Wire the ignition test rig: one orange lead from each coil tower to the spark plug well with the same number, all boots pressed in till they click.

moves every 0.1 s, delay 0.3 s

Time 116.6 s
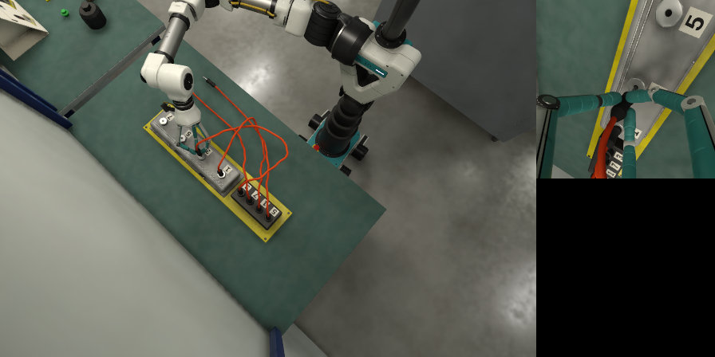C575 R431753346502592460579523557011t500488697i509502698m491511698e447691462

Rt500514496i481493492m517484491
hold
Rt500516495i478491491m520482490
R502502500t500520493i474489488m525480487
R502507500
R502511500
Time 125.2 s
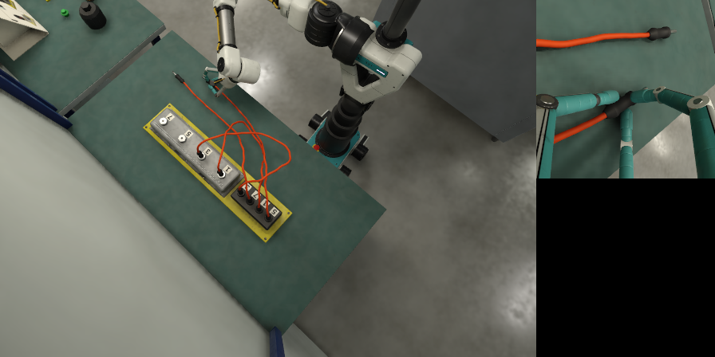C575 R433780432441574532509467594016t500484698i512506697m488508698e463703494

R502484499m509492496
Ri497498499
hold
hold
hold
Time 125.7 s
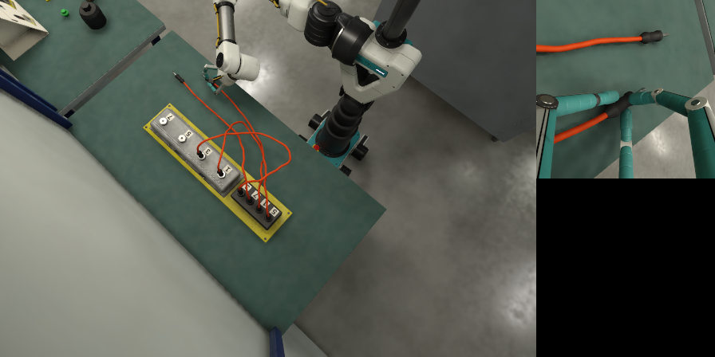C575 R433775432441574532509467594015t500484698i509506697m488508698e464703495

hold
hold
Rt500507498m508491496
hold
hold
hold
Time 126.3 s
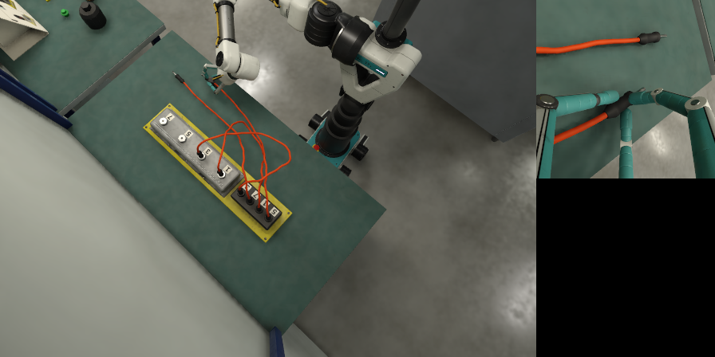C575 R433774432441574532509467594015t500484698i509506697m488508698e464703495

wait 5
Ri498498499m508490496
hold
hold
hold
R501493500497501499500t499510497i496497499m512489495
R501487500493502498500t499517494i486491494m520484490
R500480499489504496500t499520492i482489491m524481487
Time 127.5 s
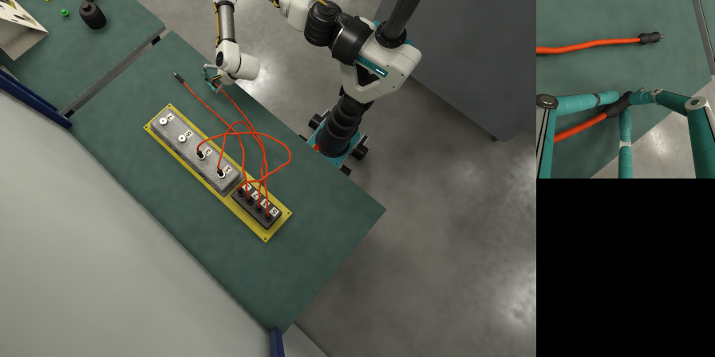C575 R433774432441574532509467594015t500484698i509505697m487507698e464703495

R499475498486506495500t499520492
R498471494483508494500t499520493i485491493m524480487
R496469490481509493500t499519493
R496468486480509492500t499519493m524479486
R495469482479509492500
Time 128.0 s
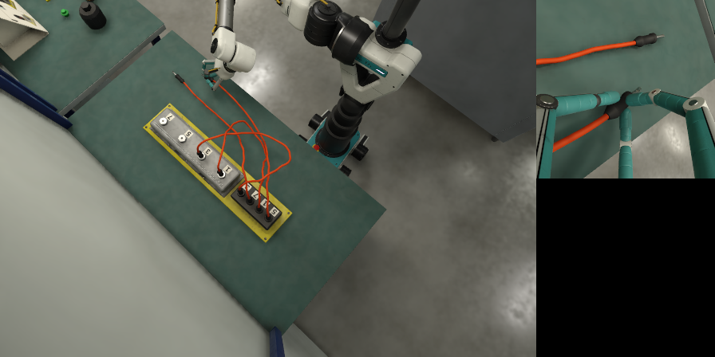C575 R432769431446580526512477597011t500485698i506503696m488507698e469704500

R494470478479510491500
R493472475479510490500t499520493i486492494m525479486
R492474472480511490500
R492476468480511489500t499520493i487493495
R491478465481511489500
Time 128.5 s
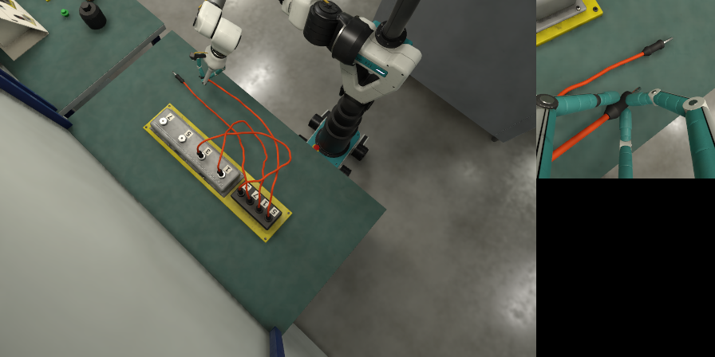C575 R431758423458590508524503597011t500485698i506503696m488507698e473706504

R490479462481511488500t499520493m525478485
R489481460482511488500
R489483459482511487500t499520493i488493495m525477485
R489484457482511486500t499520493i488494495
R488485456482511486500t499520493
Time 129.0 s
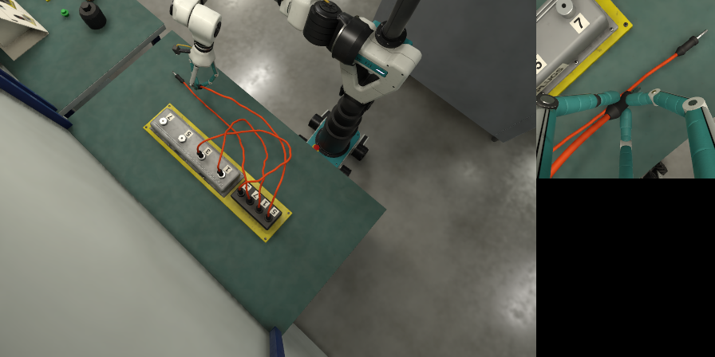C575 R428750409473595488540522589011t500485698i506503696m488507698e469704501

R487485456483511486500t499520492
R487486456483511485500t499520493i489494496
R486487456484511485500t499520493i489495496
R485489456484511484500t499520493m525476485
R482492457485510484500t499520493
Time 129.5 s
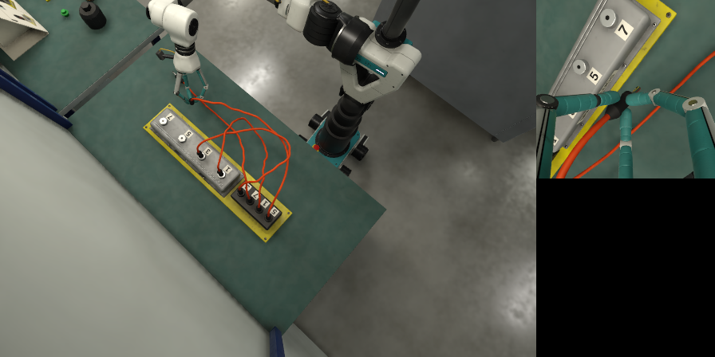C575 R423744390488594469558532575011t500485697i507503696m488507698e463701493

R480497459486509485500t499520493
R478507465488508487500t499520493i490496496m524476485
R479515472490507489500t499520492
R484520481493505493500t499520492
R490521489496503496500t499520493
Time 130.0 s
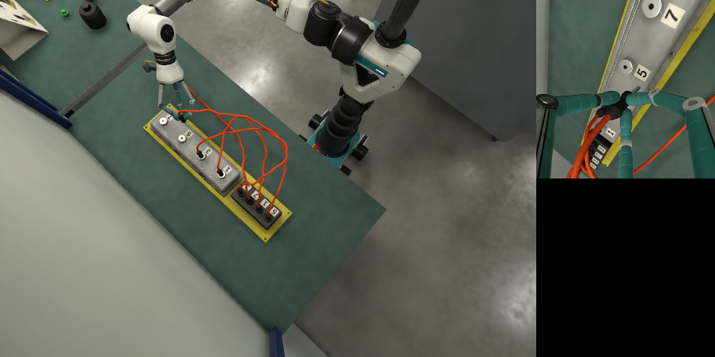C575 R417741372503587451575531559011t500486697i507503696m489507698e456698484

R496515495t499520493m523475485
R500508498t499520493
Rt499520493i490497497
Rt499519493m522475485
Rt499519493i491497497
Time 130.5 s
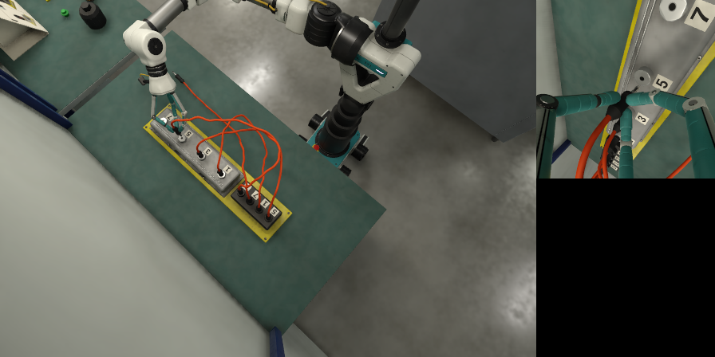C575 R411748365507583445580528553011t500486697i507504696m489507698e454699480

Rt499520493
Rt499520493m522474485
Rt499520493
Rt499519493
Rt499519493m522475485
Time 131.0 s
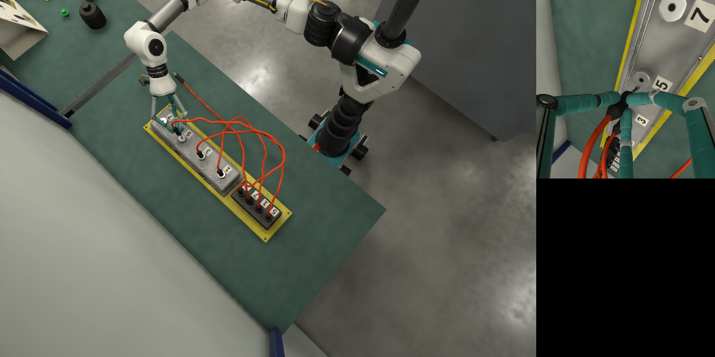C575 R411749365507583445580528552011t500486697i507504696m488507698e454699480

Rt499519493
Rt499520493
Rt499520493i490498497m523474485
Rt499520493
Rt499519493m522475485
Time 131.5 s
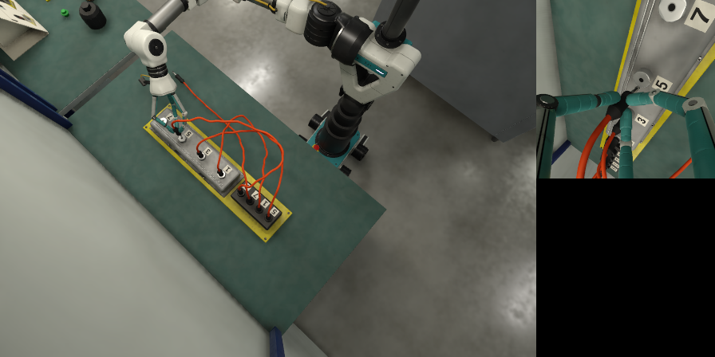C575 R412749365507583445580528552011t500486697i507504696m488507698e454699480

Rt499519493
Rt499520493
Rt499520493m522474485
R502499499501500502500t499519493
R502500499501500504500t499519493
R503501498502500506500t499519493m522475485
R504502498502500507500t499520493
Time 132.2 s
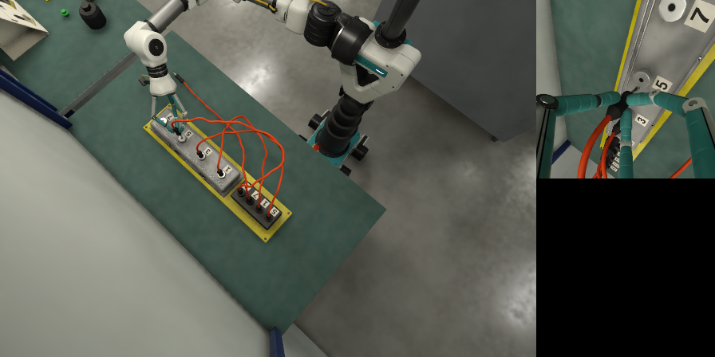C575 R411749365507583445580528552011t500486697i506504696m488507698e454699480

R503503499502500506500t499519493
R502505500t499519493
R502505500t499519493
R502507500t499519493
R502507500t499519493
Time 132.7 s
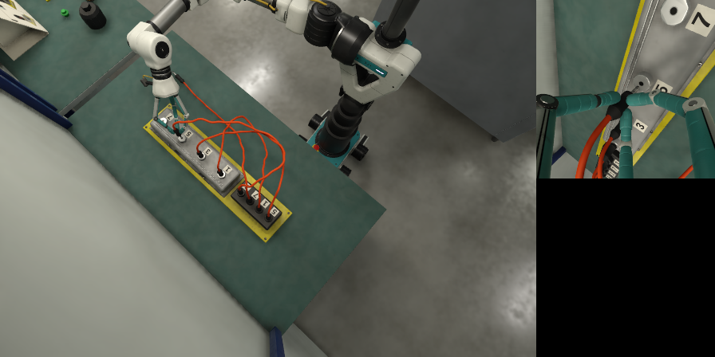C575 R412750364501585447578533553011t500486697i506504696m488507698e454699480

R502509500t499519493
R502511500t499519493
R502513500t499519493
R502514500t499519493
R502516499t499519493i491498497
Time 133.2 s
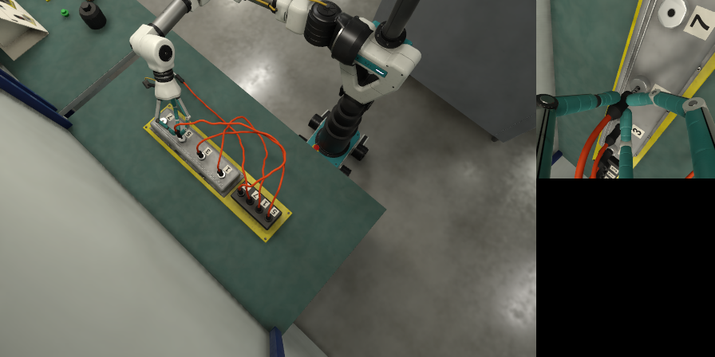C575 R411753364500585447578533553011t500486697i506504696m488507698e454699481

R502519498t499519493
R502519498t499520493
R502523498t499520493
R502526498t500519493i483490492m526486488
R501525498502500499500
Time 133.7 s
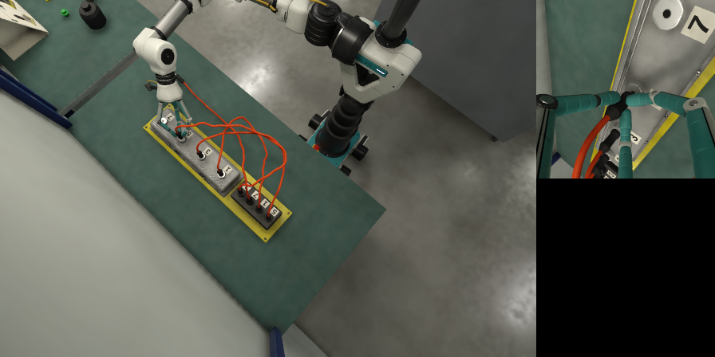C575 R411757364499584446578534553011t500486697i506504695m488507698e455700481

hold
hold
hold
hold
R501505498501500500500
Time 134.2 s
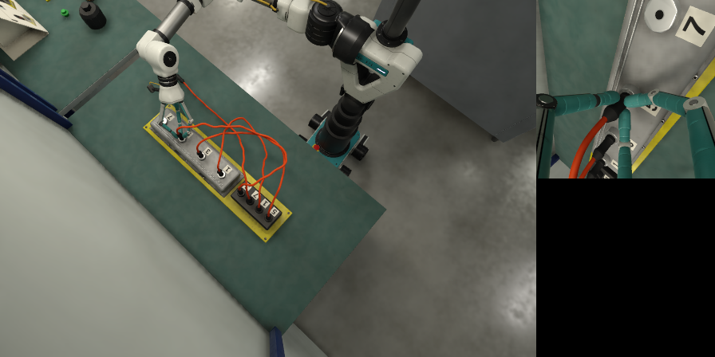C575 R412761365499584446578535552010t500485697i504502693m487506697e455701481

R502497499500500500500t500515496i488494496m520490493
R502495500t500505499i496498499m507496498
R502496500t500499500i500500499m499500500
Rt500498500i500500499
Rt500498499i501500499m498500499
Rt500498500i502501500m498500500
